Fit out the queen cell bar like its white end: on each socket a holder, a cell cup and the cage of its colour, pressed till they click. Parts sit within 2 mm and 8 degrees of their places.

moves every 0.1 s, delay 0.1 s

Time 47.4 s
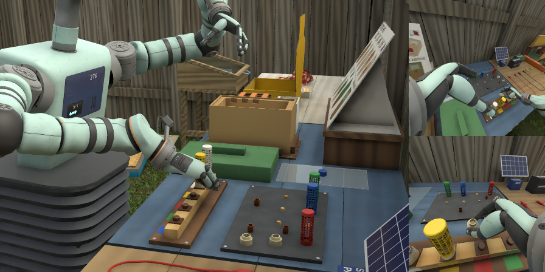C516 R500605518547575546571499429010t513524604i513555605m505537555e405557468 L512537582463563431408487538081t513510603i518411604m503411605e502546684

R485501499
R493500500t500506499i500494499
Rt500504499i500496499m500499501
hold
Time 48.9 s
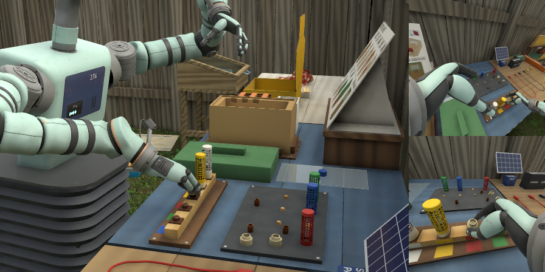C516 R494607518547575546571500429010t513524604i513556605m505536557e402557467 L512537582463563431408487538081t513510603i518411604m503411605e502546684

R499499501
hold
Rt500503500i501497500
Rt500501500i500499500
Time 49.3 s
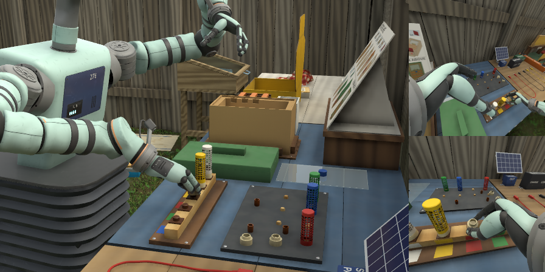C516 R494607518547575546571500429010t513524604i513556605m505536557e402557467 L512537582463563431408487538081t513510603i518411604m503411605e502546684

Rt500499500i500501500
Rt500499500
Rt500498500i500502500
Rt500497500i500502500
Ri500502500
Rt500497500m500500502
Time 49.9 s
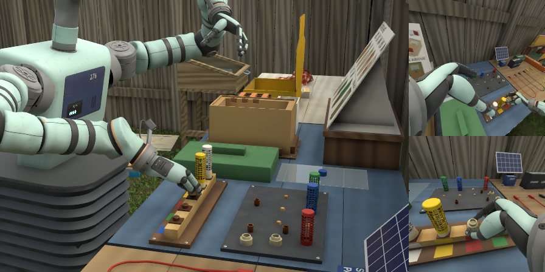C516 R494608518546575546571500429015t513520604i513559605m505536557e402557467 L512537582463563431408487538081t513510603i518411604m503411605e502546684

Ri500501500m500500504
Ri500501500m500500504
R499497500m500500503
R499489500498500497500m500500502
R499482501496500495500
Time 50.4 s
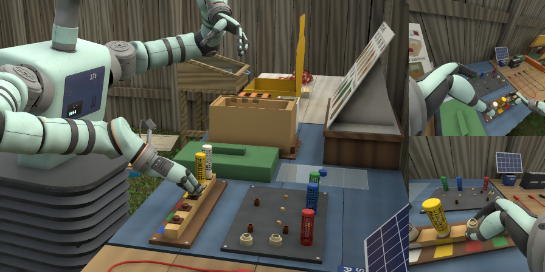C516 R494607518547575546571499429017t513519604i513560605m505536561e402556467 L512537582463563431408487538081t513510603i518411604m503411605e502546684

R499487501
R499494501498500499500
hold
Rt500503500i500497500
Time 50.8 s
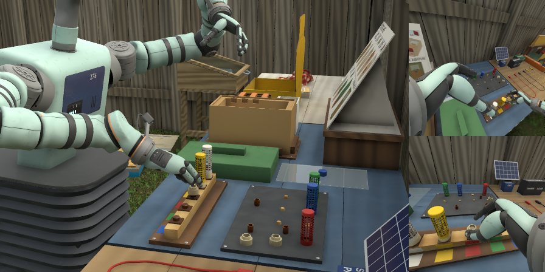C516 R494603518550575543570494429017t513518604i513560605m505536562e401555467 L512537582463563431408487538081t513510603i518411604m503411605e502546684

Rt500505500i500495500
hold
Rt500504500i500495500
Ri500497499
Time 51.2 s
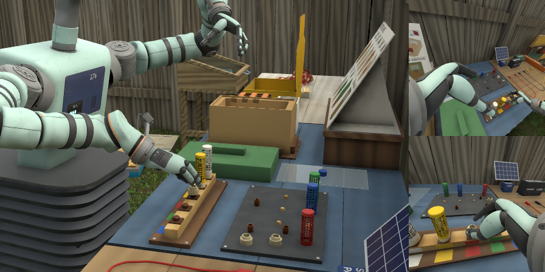C516 R494603518550575543570494429011t513523604i513556605m505536562e401555467 L512537582463563431408487538081t513510603i518411604m503411605e502546684

Rt500506498i501493498m500500499
Rt499500500i500499500m500500501
Rt500503499i500497500m500501500
Rt500505499i500495499m500500498
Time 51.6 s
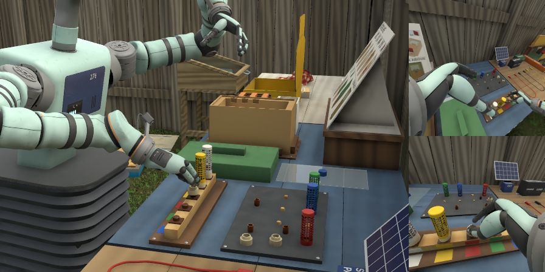C516 R494603518550575543570494429005t513526604i513552605m505536562e401555467 L512537582463563431408487538081t513510603i518411604m503411605e502546684

Rt500499500i500501500m500500501
Rt500502500i500499500m500500501
Rt499497501i499504501
Rt500498501
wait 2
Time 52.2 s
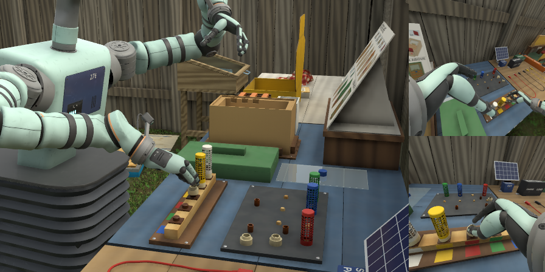C516 R494603518550575543570494429005t513526604i513552605m505537562e401555467 L512537582463563431408487538081t513510603i518411604m503411605e502546684

R499502500
R499506500
R499507501
R499505501
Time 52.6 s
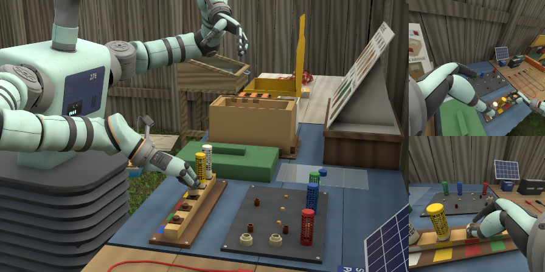C516 R494605518550575543570494429006t513526604i513553605m505537562e402557467 L512537582463563431408487538081t513510603i518411604m503411605e502546684

hold
hold
Rt499502500i500499500
Rt500506499i501495499m500500499
R499500500t499508498i501494498m500500497
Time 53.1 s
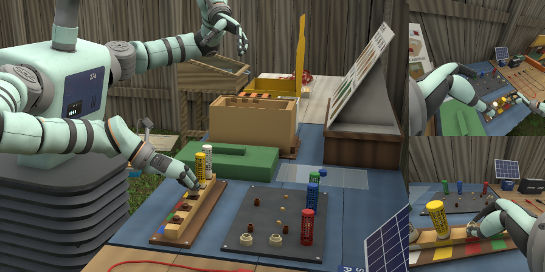C516 R494606518550575543570494429006t514526605i513553605m505537562e402557467 L512537582463563431408487538081t513510603i518411604m503411605e502546684

R500501500i501494498
R500502500m500500497
Rt499507498m500500497
hold
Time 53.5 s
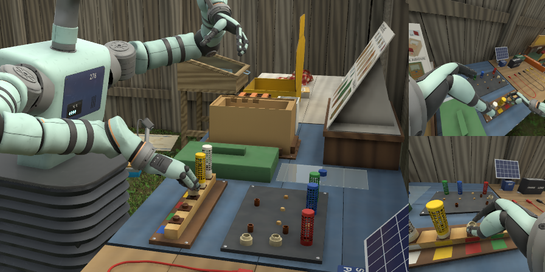C516 R494606518550575543570493429005t514527604i513552605m506537559e402558467 L512537582463563431408487538081t513510603i518411604m503411605e502546684

hold
R499505500m500500497
R499508500
R500510500
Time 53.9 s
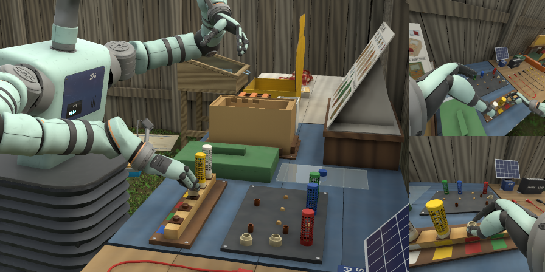C516 R494607518550575543570493429005t515527604i513552605m506537556e402559467 L512537582463563431408487538081t513510603i518411604m503411605e502546684

R500510500
R500509501
hold
hold
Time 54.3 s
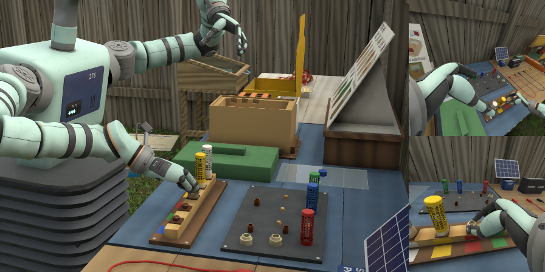C516 R493608518551575542570492429004t516528604i514553605m506537555e402559467 L511537582463563431408487538081t513510603i518411604m503411605e502546684

R501503500t498505499i500495499
R501497501t499502500i500499500
R503491501t500499500i500501500
R508487500i500502500
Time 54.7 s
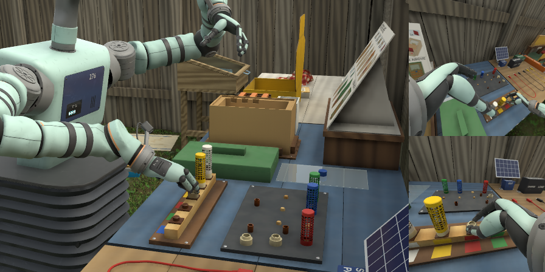C516 R494607518550575543570494429006t515526605i514553605m506537555e402558467 L512537582463563431408487538081t513510603i518411604m503411605e502546684

R523490500501499501500t501499499i500503500e518496503
R538497500501497502500t500497500i500502500m500500502e531501507
R546503499501497503500t498496500i499502500m500500505e537506510
R547506499501498503500m500500505e538508512
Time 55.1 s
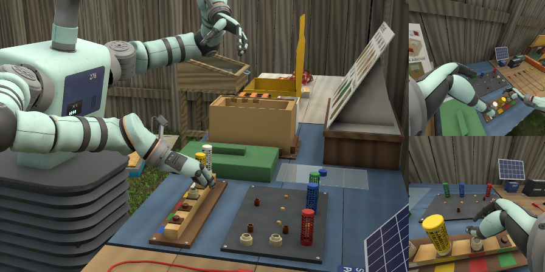C516 R506605517547576545573496431009t516524604i514555605m506537556e413558470 L512537582463563431408487538081t513510603i518411604m503411605e502546684

R542506499501498502500t497498500m500500505e533507512
R535505499501498501500i499501500e528506512
R524504499
R514501500500499500500
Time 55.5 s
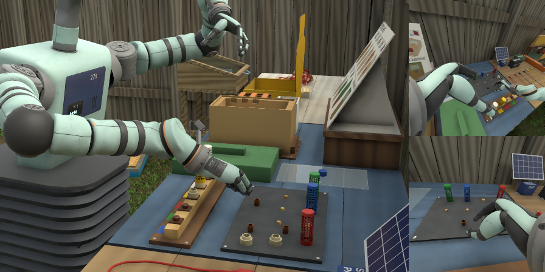C516 R524608517543577548575500434012t513522604i513557605m506537561e425561474 L512537582463563431408487538081t513510603i518411604m503411605e502546684

R506500500
Rm500500501
hold
hold
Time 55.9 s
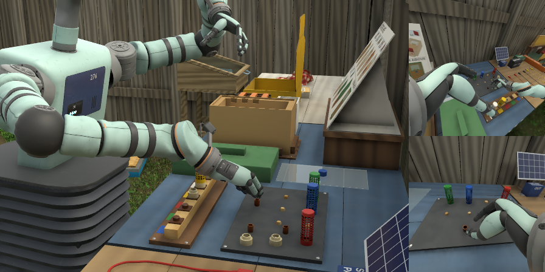C516 R527609516542577548575500434012t513522604i512557605m506536562e426561475 L512537582463563431408487538081t513510603i518411604m503411605e502546684

R503506505
R506513509
R506513508
R504508506
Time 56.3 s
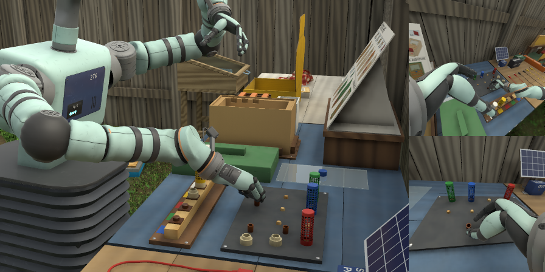C516 R529613519542577548575500434012t513522604i512557605m506536562e429565477 L512537582463563431408487538081t513510603i518411604m503411605e502546684

R501503503
hold
hold
Rt500502500
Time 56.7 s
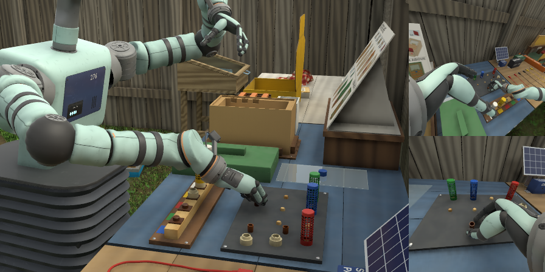C516 R530615520542577548575500434012t513522604i512557605m506536562e430566478 L512537582463563431408487538081t513510603i518411604m503411605e502546684

Rt500504500i500497500
Rt500504500
Rt500504500
Rt500503500i500497500
Rt500503500
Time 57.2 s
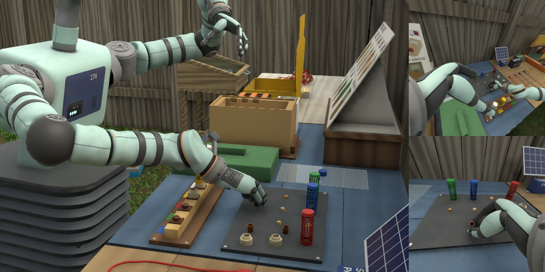C516 R530615520542577548575500434005t513527604i513554605m506536562e430566478 L512537582463563431408487538081t513510603i518411604m503411605e502546684

Rt500503500i500497500
Rt500503500i501497500
Rt500504500i501497500
Rt500501500i500500501
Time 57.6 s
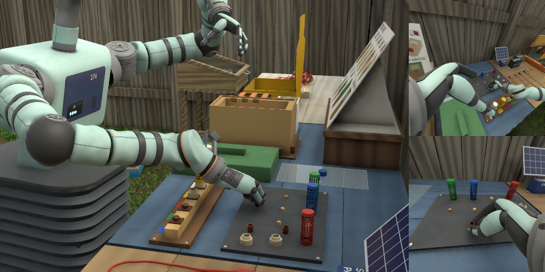C516 R530615520542577548575500434002t513530604i513551605m506537562e430566477 L512537582463563431408487538081t513510603i518411604m503411605e502546684

R499497501t500501499i500499499m500500499
R497492500m500500498
R493487500t500503499i500496499
R481484499500501500500i500497500m500500498
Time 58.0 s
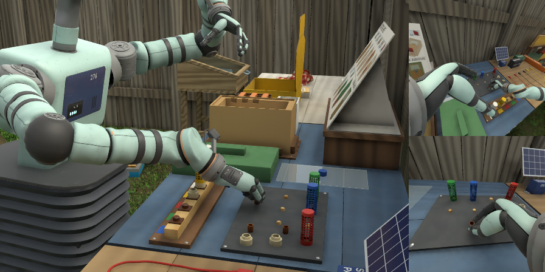C516 R528612520542577548575500434001t513530604i513551605m506537561e429564477 L512537582463563431408487538081t513510603i518411604m503411605e502546684

R467484498500502500500
R460485498500503500500e474487487
R459486498500503500500e473486488
R459488498500502500500e471487489
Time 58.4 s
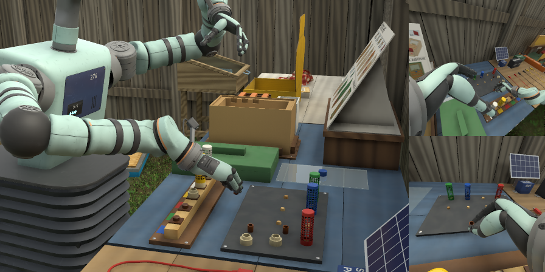C516 R513606519545577546572500431001t513530604i513551605m506537560e417559471 L512537582463563431408487538081t513510603i518411604m503411605e502546684

R460490498500502500500
R463491498500502501500
R468494498
R477497499
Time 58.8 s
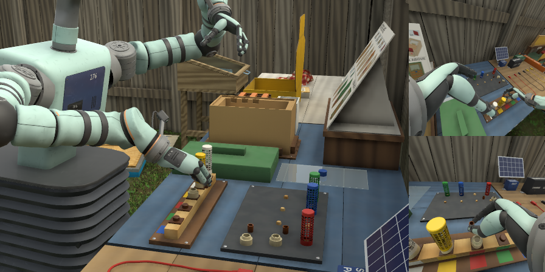C516 R497602517546577545570500429001t513530604i513551605m506537560e405554468 L512537582463563431408487538081t513510603i518411604m503411605e502546684

R486499500500500500500
hold
hold
hold
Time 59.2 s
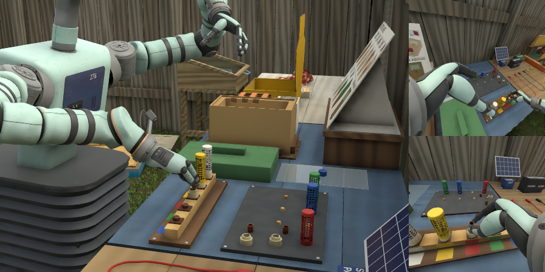C516 R494602517546577545570500429001t513530604i513551605m506537560e402553467 L512537582463563431408487538081t513510603i518411604m503411605e502546684

hold
hold
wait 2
R497500500498500498500
R496500501496500496500
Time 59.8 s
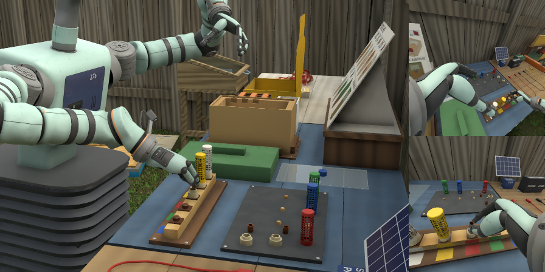C516 R494603517546577544570498429001t513530604i513551605m506537560e402554467 L512537582463563431408487538081t513510603i518411604m503411605e502546684

R497500501497500496500
R499500501
R499503501
R499505501
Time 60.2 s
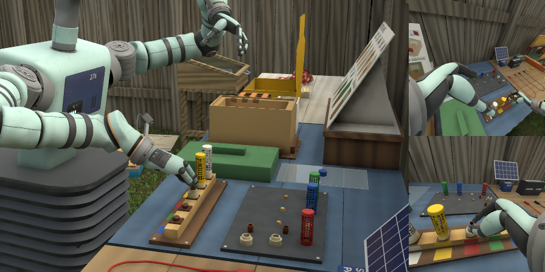C516 R493604517549576542570494429001t513530604i513551605m506537560e401555467 L512537582463563431408487538081t513510603i518411604m503411605e502546684

R499503500
hold
R499499501
hold
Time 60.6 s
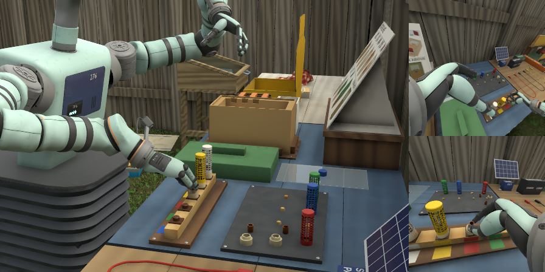C516 R493605517549576542570494429001t513530604i513551605m506537560e402556467 L512537582463563431408487538081t513510603i518411604m503411605e502546684

Rt500502500
Rt500501500i500499500
Rt500499500i500501500
Ri500502500
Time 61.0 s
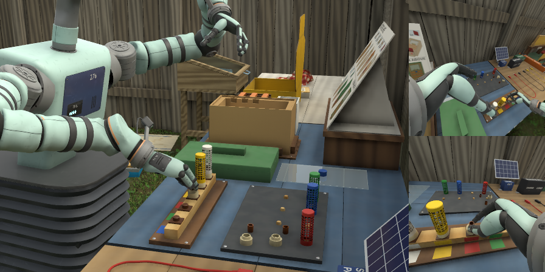C516 R493605517549576542570494429002t513530604i513551606m506537560e402556467 L512537582463563431408487538081t513510603i518411604m503411605e502546684

Rt500498500i500502500
Rt500497500i500503500
Rt500496500m500500501
Rt500496500m500500502
hold
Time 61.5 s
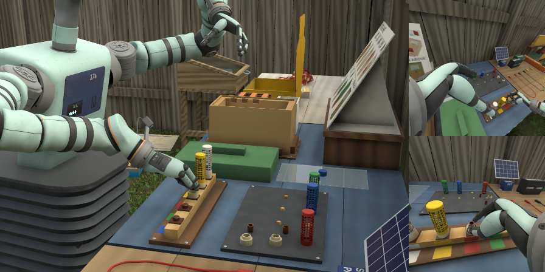C516 R493605517549576542570494429007t513526604i513554605m506537560e402556467 L512537582463563431408487538081t513510603i518411604m503411605e502546684

hold
R499497500t500497500i500502500m499500501
R500490499t500492500i500508500
R503484497500501500500
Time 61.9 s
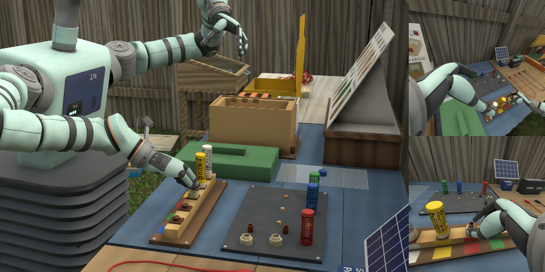C516 R493604517549576542570494429013t513522604i513557605m505537562e401555467 L512537582463563431408487538081t513510603i518411604m503411605e502546684

R516482486501502500500
R530484474502503500500e510491502
R537488469502504500500
R538492468501504500500
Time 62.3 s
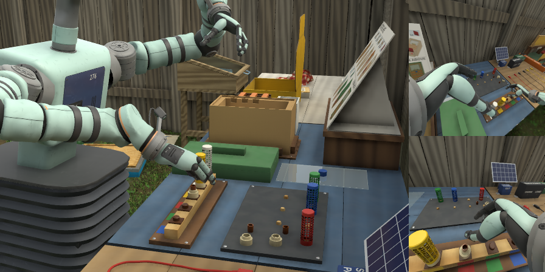C516 R505598507550576542567496426020t513517604i513563605m505537562e405552468 L512537582463563431408487538081t513510603i518411604m503411605e502546684

R538495467501503500500
R538496467501503499500
R538497467501504499500e525503507
R538498468501504500500
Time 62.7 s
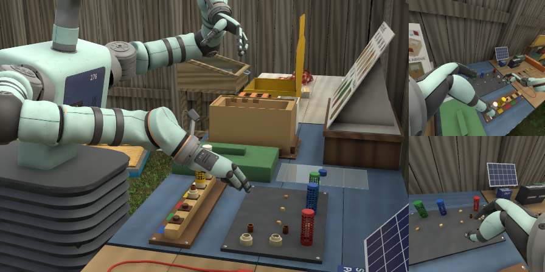C516 R522596492552575542564498423020t513517604i513563605m505537562e414553470 L512537582463563431408487538081t513510603i518411604m503411605e502546684

R539499468501504500500
R538500468501504500500
R534501470500504499500
R529502475500504499500
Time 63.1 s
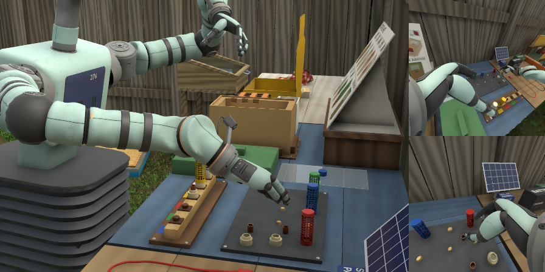C516 R539597478554574540560500420020t513517604i513563605m505537562e427555475 L512537582463563431408487538081t513510603i518411604m503411605e502546684

R519502483
R510502490
R504501496
hold
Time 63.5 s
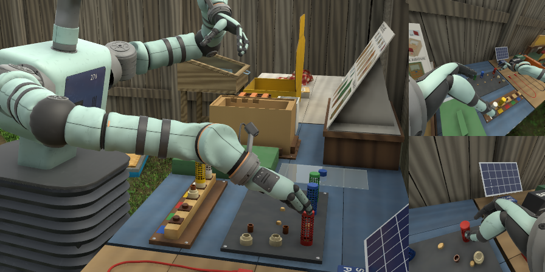C516 R545598473555574539558500419020t513517604i513563605m505537562e433557478 L512537582463563431408487538081t513510603i518411604m503411605e502546684

hold
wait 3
R499499502
hold
hold
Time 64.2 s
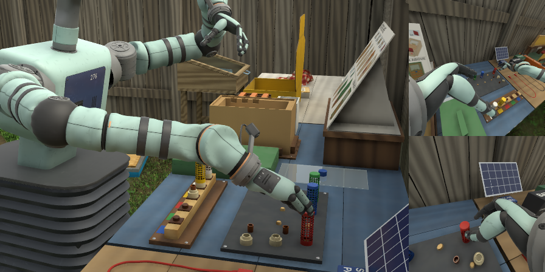C516 R545598473555574539558500419020t513517604i513563605m505537562e433558479 L512537582463563431408487538081t513510603i518411604m503411605e502546684

hold
R504505504
R508512507
R508511507
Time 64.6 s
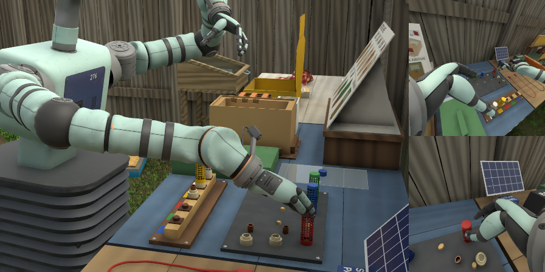C516 R547601474555574539558500419020t513517604i513563605m505537562e435559480 L512537582463563431408487538081t513510603i518411604m503411605e502546684

R505507506
R501503503500500500500
hold
R498498501
